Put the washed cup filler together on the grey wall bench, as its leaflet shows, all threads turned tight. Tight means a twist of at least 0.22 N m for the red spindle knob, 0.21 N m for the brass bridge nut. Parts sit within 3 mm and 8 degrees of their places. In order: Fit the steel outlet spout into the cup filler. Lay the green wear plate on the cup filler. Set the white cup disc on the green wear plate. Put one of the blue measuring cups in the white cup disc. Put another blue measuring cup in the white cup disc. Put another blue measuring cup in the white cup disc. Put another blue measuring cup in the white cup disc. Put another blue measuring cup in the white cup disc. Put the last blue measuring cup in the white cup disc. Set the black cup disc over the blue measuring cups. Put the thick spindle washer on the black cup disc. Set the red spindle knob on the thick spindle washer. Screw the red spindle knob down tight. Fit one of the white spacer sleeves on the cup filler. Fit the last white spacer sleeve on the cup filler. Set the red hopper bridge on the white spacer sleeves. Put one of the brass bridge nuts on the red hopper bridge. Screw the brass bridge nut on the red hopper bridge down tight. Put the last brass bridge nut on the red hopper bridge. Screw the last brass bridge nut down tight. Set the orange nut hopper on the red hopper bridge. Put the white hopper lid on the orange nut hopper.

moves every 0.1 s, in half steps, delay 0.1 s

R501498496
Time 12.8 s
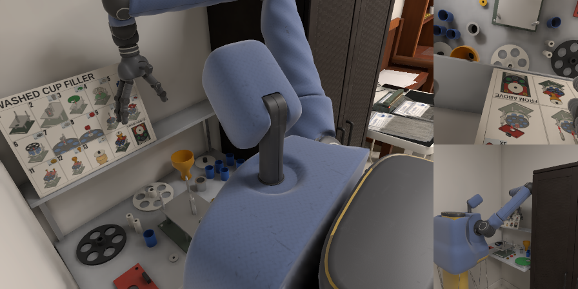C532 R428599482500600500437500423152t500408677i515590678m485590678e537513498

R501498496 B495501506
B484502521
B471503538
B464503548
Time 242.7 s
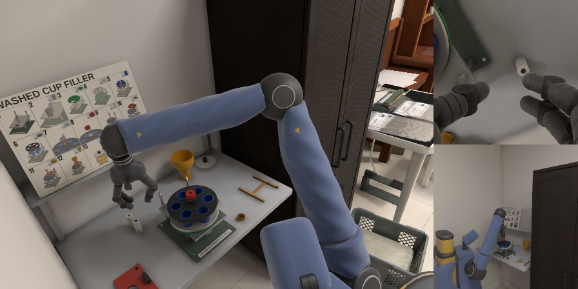C532 R413668442497599511403500477037t500469676i515529678m485529678e530577427

R436550522508480503500e448526509
R457550518506480505500e468520513
R473548513505480504500
R488538509503486502500
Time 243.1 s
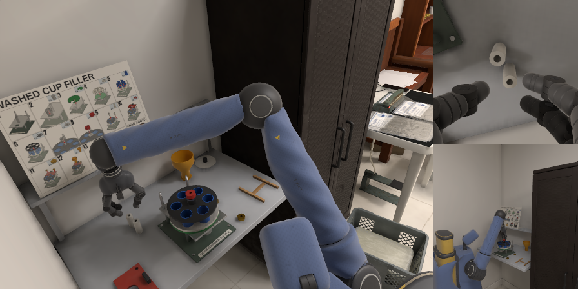C532 R402679446494599515407500462037t500469676i515529678m485529678e521581428

R496532505
R500516500502498501500
R500502497
hold
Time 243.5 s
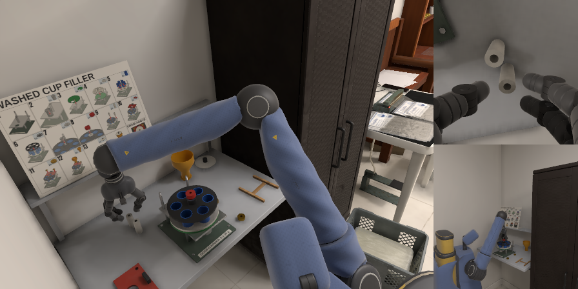C532 R401684447493599516408500460037t500469676i515529678m485529678e520583431

R500498497
R498500499t500504500i500497500m500496500
R499510502i500496500m500495500
R499520502t500505500
R498526503t500502500i500499500m500498500
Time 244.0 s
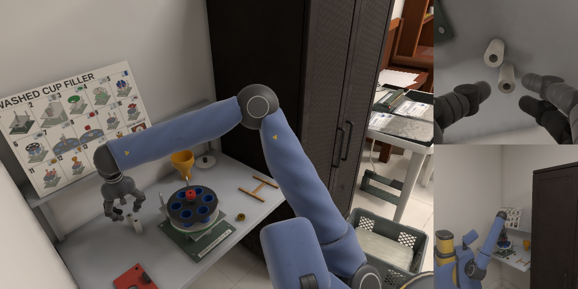C532 R401686448493598516408500460031t500472676i515526678m485525678e520584432

R498526503t500507498i500495499m500495498
R499522502t500502500i500499500m500498500
R500514500t500505498i500496499m500496499
R500506497t500497501i500501501m500502501
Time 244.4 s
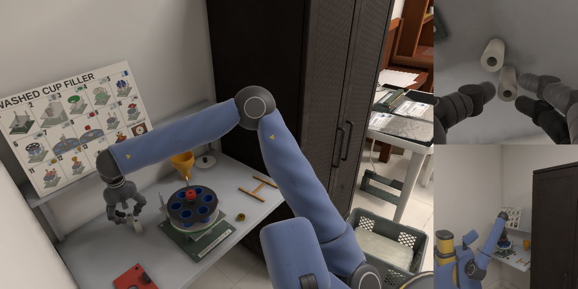C532 R401691449493599516408500460023t500477676i515523677m485522677e519586435

hold
R500498497
hold
Rt500503500i500496500m500496500
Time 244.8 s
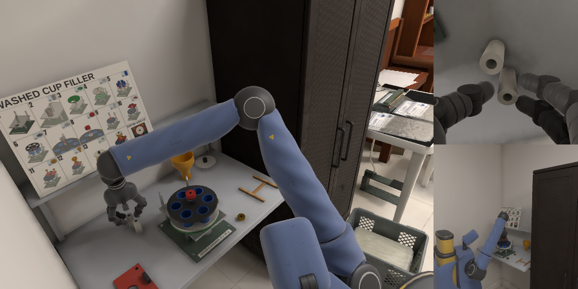C532 R401692449493598516408500460027t500475676i515524678m485523678e518586435

Rt500504500i500495500
Rt500504500i500495500m500495500
Rt500504500i500495500m500495500
Rt500504500i500495500m500495500
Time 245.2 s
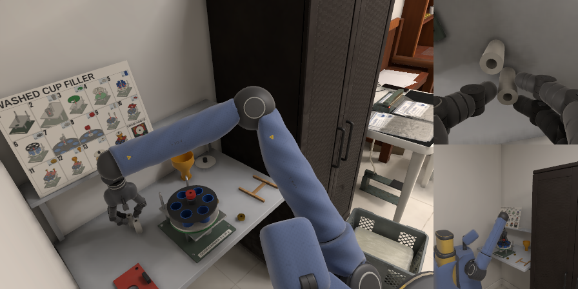C532 R401692449493598516408500460017t500479676i515519678m485519678e518586435

Rt500504500i500495500m500495500
Rt500499500i500495500m500501500
Ri500495500
Rt500503499i500499499m500497499
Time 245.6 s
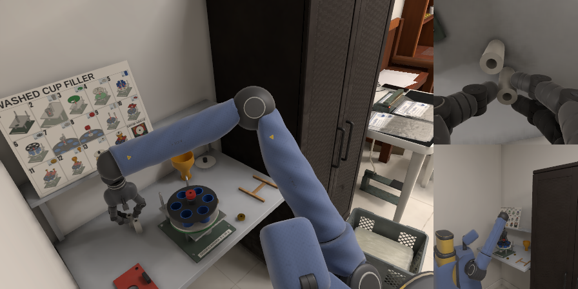C532 R401692449493598516408500460015t500479677i515514678m485518678e518586435

Rt500508497i500497498m500493498
R500496497t500509497m500493498
R502480494502496501500t500509497i500495498m500493498
R505462494502492501500e514482481
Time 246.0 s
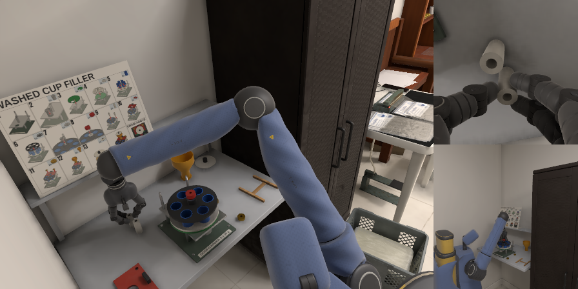C532 R401690449492598516409500459011t500481676i515514678m485517678e519585435

R512444501502484501500
R520432510503478502500i500494498
R535422516502474501500m500492497
R548414516501470498500e562478504
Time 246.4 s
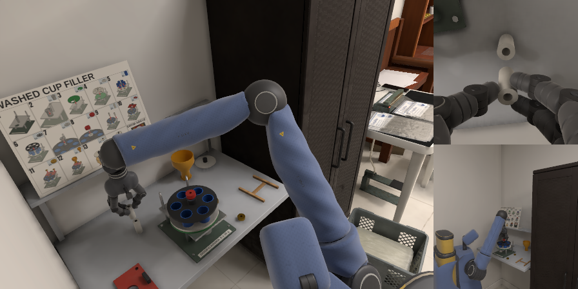C532 R406677451489598516416499445011t500482676i515514678m485517678e529579431

R561410508501468498500t500509497i500493498m500491497e572482514
R569414501500468497500t500510496i500492497m500490496e575484516
R573418492500468497500t500511496e572486516
R570426490500470497500e566488514
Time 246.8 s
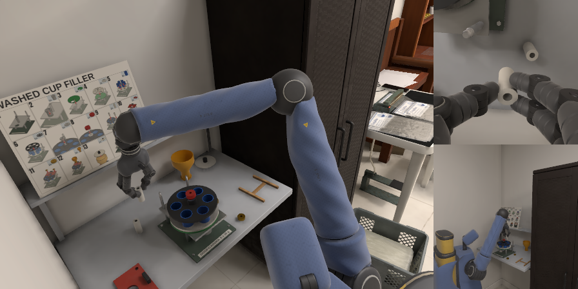C532 R420658452485598513433500426011t500482676i515513678m485516678e546575434

R564436488498472496500
R557446487498472496500
R547466487500472497500
R536488492498472499500
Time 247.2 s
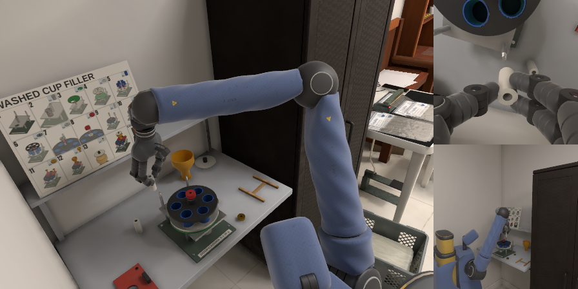C532 R433647449484598509450500413011t500482676i515513678m485516678e560572434

R518510496498480499500t500509497i500494498m500492498
R507520498500490497500t500508498i500495498
R499514494m500493498
R498500496500500500500
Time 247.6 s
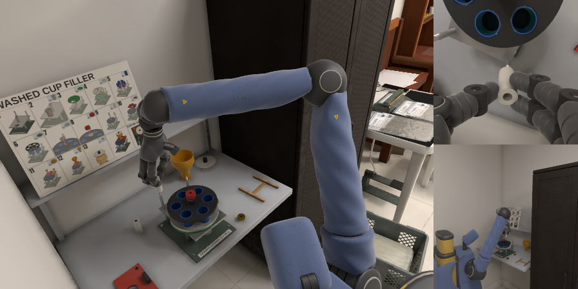C532 R436650449484599507459500409011t500482677i515513678m485516678e563573436

R500496497t500508497
hold
hold
R500502497
